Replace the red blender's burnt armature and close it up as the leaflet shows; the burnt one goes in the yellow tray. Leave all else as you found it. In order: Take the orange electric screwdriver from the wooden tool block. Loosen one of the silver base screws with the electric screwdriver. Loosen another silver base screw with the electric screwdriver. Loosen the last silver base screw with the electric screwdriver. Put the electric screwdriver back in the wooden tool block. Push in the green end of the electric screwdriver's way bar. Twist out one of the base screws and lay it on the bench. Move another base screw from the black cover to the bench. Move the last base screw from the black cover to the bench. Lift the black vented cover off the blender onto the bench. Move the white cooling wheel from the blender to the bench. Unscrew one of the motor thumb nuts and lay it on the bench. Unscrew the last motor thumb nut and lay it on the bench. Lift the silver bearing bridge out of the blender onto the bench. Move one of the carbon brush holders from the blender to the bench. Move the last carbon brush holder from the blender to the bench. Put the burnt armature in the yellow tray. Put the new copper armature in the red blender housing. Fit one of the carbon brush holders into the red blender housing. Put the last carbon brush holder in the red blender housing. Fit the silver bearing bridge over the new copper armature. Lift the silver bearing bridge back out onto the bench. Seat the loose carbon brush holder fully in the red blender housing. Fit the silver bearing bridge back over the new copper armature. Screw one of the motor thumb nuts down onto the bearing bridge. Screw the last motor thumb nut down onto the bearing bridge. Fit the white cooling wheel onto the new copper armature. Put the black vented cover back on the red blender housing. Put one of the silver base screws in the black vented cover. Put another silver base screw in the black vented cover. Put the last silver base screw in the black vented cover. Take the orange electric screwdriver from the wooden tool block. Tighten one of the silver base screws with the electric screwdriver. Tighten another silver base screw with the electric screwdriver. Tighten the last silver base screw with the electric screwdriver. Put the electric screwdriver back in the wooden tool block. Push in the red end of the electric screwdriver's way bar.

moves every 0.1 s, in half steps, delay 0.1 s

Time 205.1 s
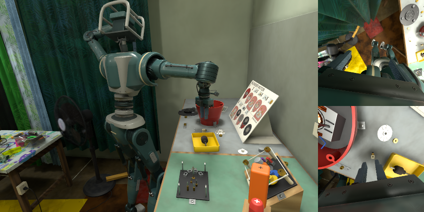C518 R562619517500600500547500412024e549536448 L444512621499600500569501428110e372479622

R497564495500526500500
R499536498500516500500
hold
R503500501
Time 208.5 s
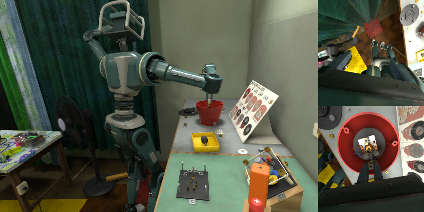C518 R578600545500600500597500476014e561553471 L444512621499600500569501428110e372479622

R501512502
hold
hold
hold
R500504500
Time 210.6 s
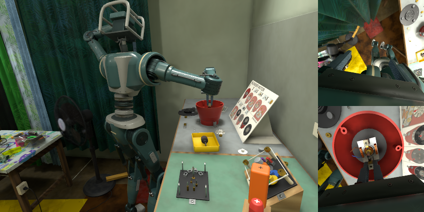C518 R578605545500600500598500479014e561555472 L444512621499600500569501428110e372479622

R499504498
R502504499
R502504499
R503504501
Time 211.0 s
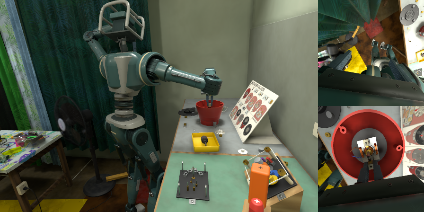C518 R578606545500600500598500479014e561555472 L444512621499600500569501428110e372479622

R503504501
R501504502
R501504502
R498504501
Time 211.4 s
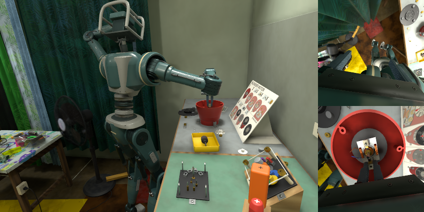C518 R578606545500600501598500479014e561555472 L444512621499600500569501428110e372479622

hold
R500502500
R502502499
hold
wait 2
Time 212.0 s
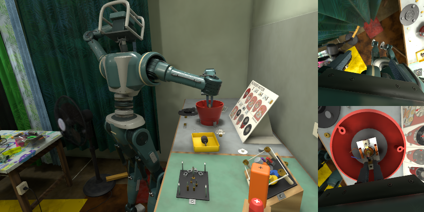C518 R578607545500600501598500479014e561555472 L444512621499600500569501428110e372479622

R500506500
R500510500
R500514500
R500502500
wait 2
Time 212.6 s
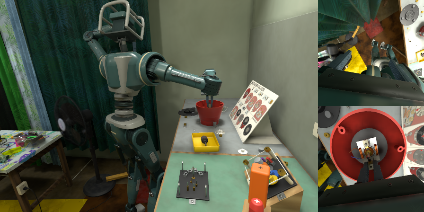C518 R578607545500600500598500479014e561556472 L444512621499600500569501428110e372479622

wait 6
R500502500
R500504500
R499504498
hold
hold
R501504497498500501500
hold
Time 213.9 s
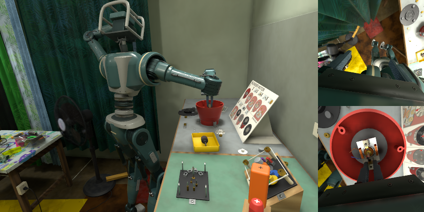C518 R578607545500600501598500479014e561555472 L444512621499600500569501428110e372479622

R502504499
R503504501
R501504502
R499504503
R498504501
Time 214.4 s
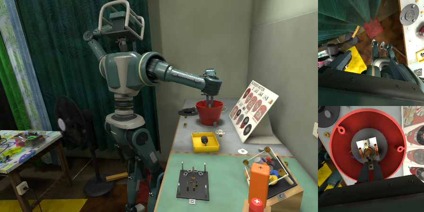C518 R578607545500600500598500479014e561556472 L444512621500600500569501428110e372479622

hold
R499502498
hold
hold
hold
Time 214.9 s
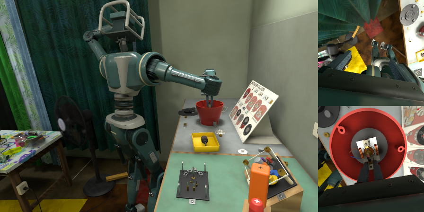C518 R578608545500600500598500479014e561556472 L444512621499600500569501428110e372479622

hold
R502504499
R502508499
R500510500
R501510502
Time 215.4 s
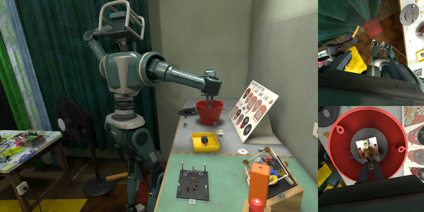C518 R578609545500600500598500479014e561556472 L444512621499600500569501428110e372479622

R501512502
R500512500
R500512500
R500510500
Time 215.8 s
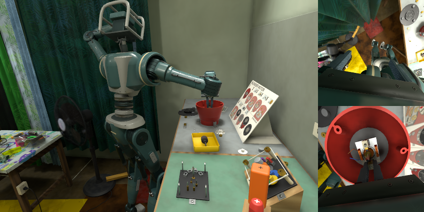C518 R578611545500600500598500479014e561557472 L444512621499600500569501428110e372479622

R500510500
R500512500
R500512500
R500512500
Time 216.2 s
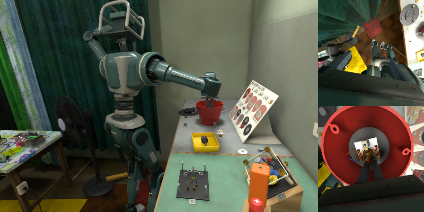C518 R578613545500600500598500479014e560557472 L444512621499600500569501428110e373479622

R500500500
hold
hold
hold
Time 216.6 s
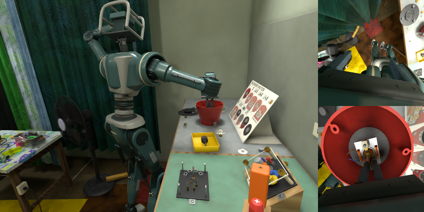C518 R578613545500600500598500479014e560557472 L444512621499600500569501428110e372479622

hold
hold
R500500500500500500510
hold
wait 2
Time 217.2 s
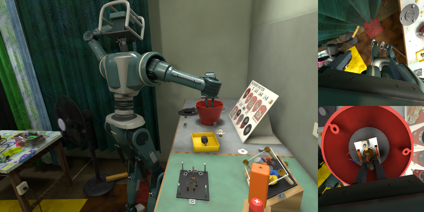C518 R578613545500600500598500479024e560557472 L444512621499600500569501428110e372479622

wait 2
R500470500
R493442500
R464434500
R429450501500500500508
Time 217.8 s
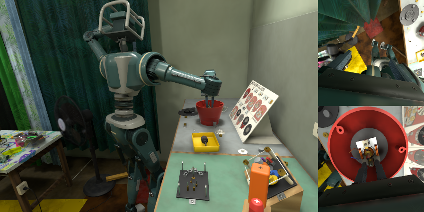C518 R578607545500600500598500479024e561556472 L444512621499600500569501428110e373479622

R403474502
R391496502
R388522502
R396540502499502503500
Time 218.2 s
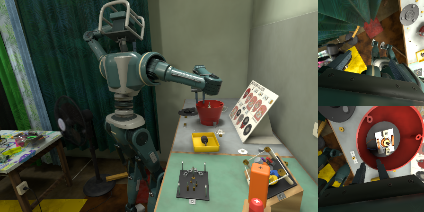C518 R559600546501600500598499479032e561555471 L444512621499600500569501428110e373479622

R413564502
R429584501
R451600501
R468604502
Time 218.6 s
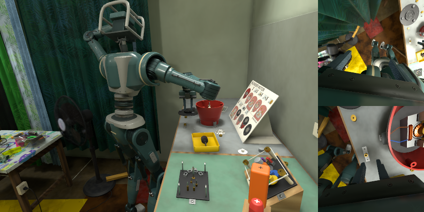C518 R541613546500600500598500478032e559563474 L444512621499600500569501428110e373479622

R484592501
R493574500
R497542499
R500514500
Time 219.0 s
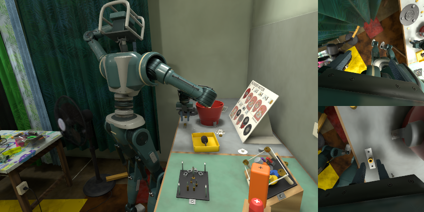C518 R536632546499600500598500478032e555571474 L444512621499600500569501428110e373479622

hold
hold
R500514500500502500500
R500528500
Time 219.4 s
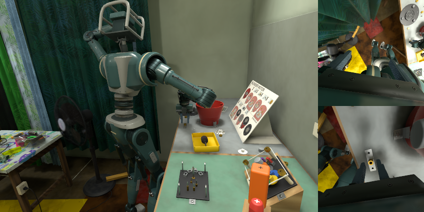C518 R536634546500600500598500478032e554571474 L444512621499600500569501428110e372479622

R500530500
R500520500
R500512500
R500504500
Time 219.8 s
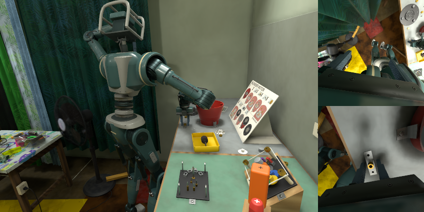C518 R536640546500600500597500477032e553573474 L444512621499600500569501428110e372479622

hold
R500500500502500499486
hold
hold
hold
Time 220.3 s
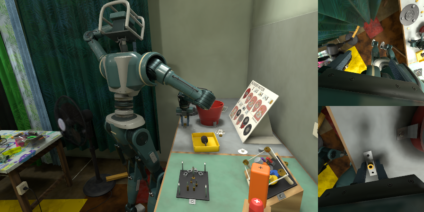C518 R536640546500600500597500477023e553573474 L444512621499600500569501428110e372479622

hold
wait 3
R500478500
R503450501
R506424501
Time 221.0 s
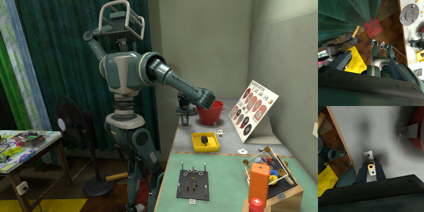C518 R536638546500600500597500477022e553573474 L444512621499600500569501428110e372479622

R510408501
R518402502
R531404503498498501500
R544410505
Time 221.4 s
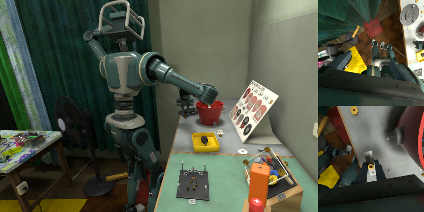C518 R538620547500600501597500477022e557566474 L444512621499600500569501428110e373479622

R555418507
R570432509
R584446511
R594462515
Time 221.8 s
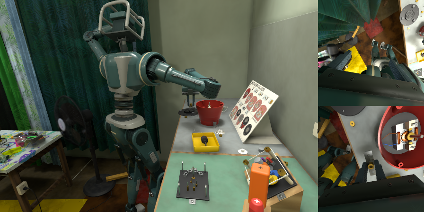C518 R549603548499600500598501478022e561559474 L444512621499600500569501428110e373479622

R598476514
R598488514499498498500
R593496513
R567512511
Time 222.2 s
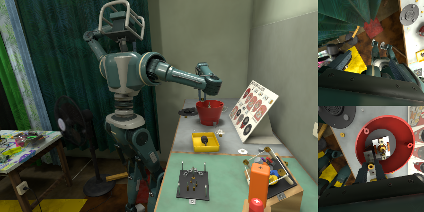C518 R569597551499600500598501478022e563556477 L444512621499600500569501428110e372479622

R538526506
R516522502
hold
hold
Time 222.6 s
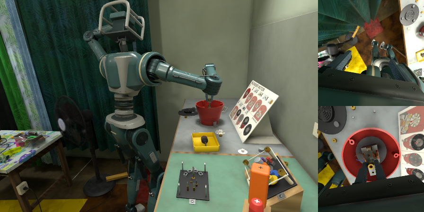C518 R579600552500600500598500479022e563557480 L444512621499600500569501428110e372479622

hold
R500502500
R500506500
R500510500
R498510501
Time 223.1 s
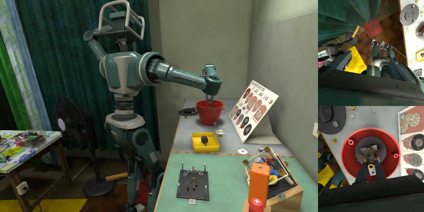C518 R579601552500600500598500479022e563557480 L444512621499600500569501428110e372479622

R500510500
R500512500
R500512500
R500512500
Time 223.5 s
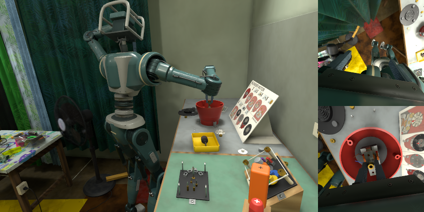C518 R579603552500600500598500479022e563558480 L444512621499600500569501428110e372479622

R500510500
R500510500
R500512500
R500512500
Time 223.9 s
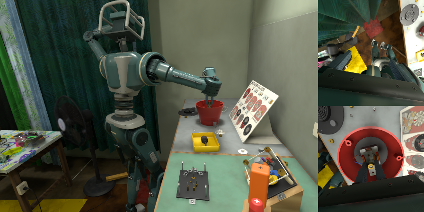C518 R579606552500600500598500479022e562558479 L444512621499600500569501428110e372479622

R500512500
R500510500
R500512500
R500512500
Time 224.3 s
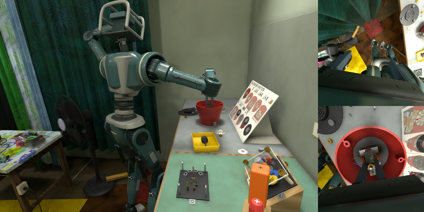C518 R579608552500600500598500479022e562559479 L444512621499600500569501428110e372479622

R500512500
R500500500
hold
hold
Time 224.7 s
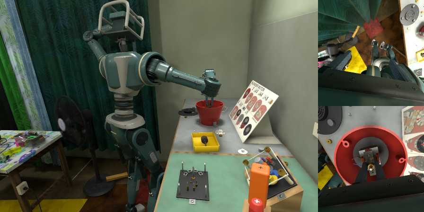C518 R579609552500600500598500479022e562559479 L443512621500600500569501428110e372479622

hold
hold
hold
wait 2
R498502501
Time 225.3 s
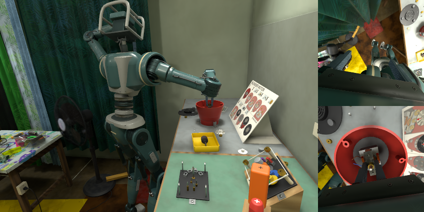C518 R579609552500600500598500479022e562559479 L444512621499600500569501428110e372479622

hold
R498504501
R499504498
hold
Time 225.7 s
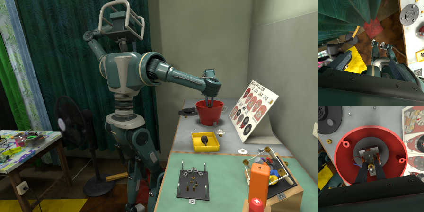C518 R579609552500600500598500479022e562559479 L444512621499600500569501428110e373479622

R501502497
R502502499
hold
R501504502
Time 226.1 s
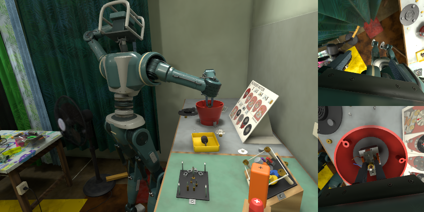C518 R579609552500600500598500479022e562559479 L444512621499600500569501428110e372479622

hold
R498502501
hold
hold
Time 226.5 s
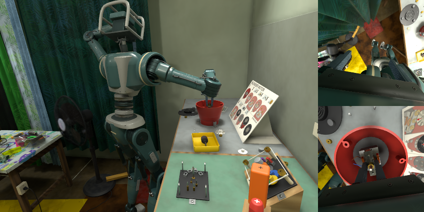C518 R579609552500600500598500479022e562560480 L444512621499600500569501428110e372479622

hold
R502502499
hold
hold
hold
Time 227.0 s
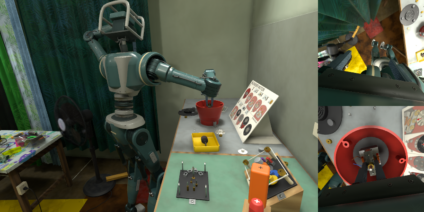C518 R579609552500600500598500479022e562559479 L444512621499600500569501428110e372479622

R500502500500500500510
hold
R500502500
hold
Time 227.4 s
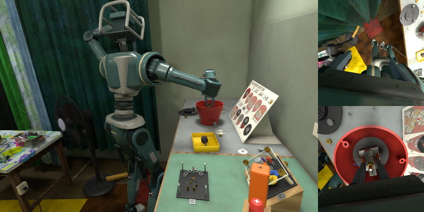C518 R579609552500600499598500479032e562560479 L444512621499600500569501428110e372479622

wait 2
R500500500496500501500
R500500500489500502486
hold
R500500500
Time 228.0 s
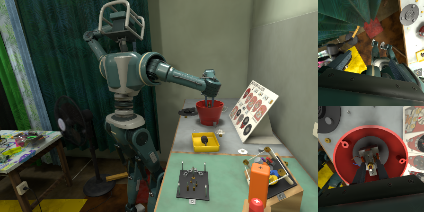C518 R579609552499600495598500479026e562560481 L444512621499600500569501428110e373479622

hold
hold
hold
R499496498506500498500
R499492498511500498500
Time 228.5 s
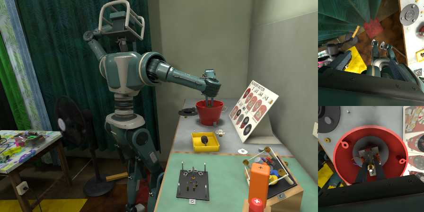C518 R579609552499600495598500479022e563560482 L444512621499600500569501428110e372479622

R500494500509500499500
hold
hold
R500484500
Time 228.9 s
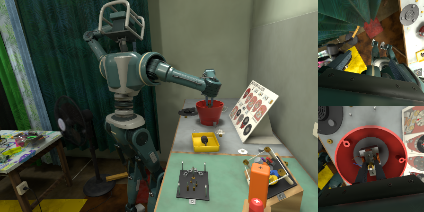C518 R579608552500600501598500479022e562559479 L444512621499600500569501428110e372479622

R500470500
R499462498
R493462497
R471466495
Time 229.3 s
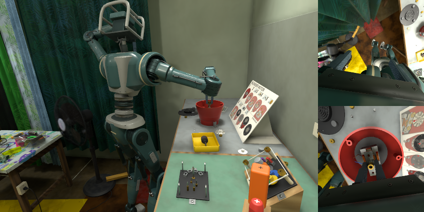C518 R579603552500600500598500479022e563558479 L444512621499600500569501428110e373479622

R442474493
R413492488
R399508485
R395522486
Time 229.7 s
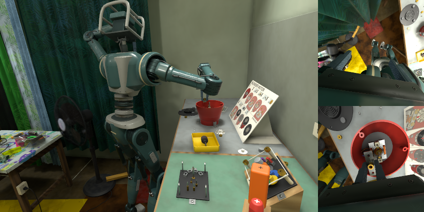C518 R568598550500600501598500479022e562556476 L444512621499600500569501428110e373479622

R397534486
R406554488
R420570491
R438586493
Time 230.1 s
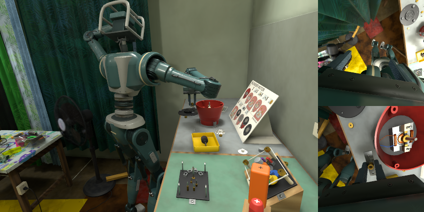C518 R547605548500600500598500479022e560560474 L444512621499600500569501428110e373479622

R455596494
R471600495501502502500
R483594499
R493578500
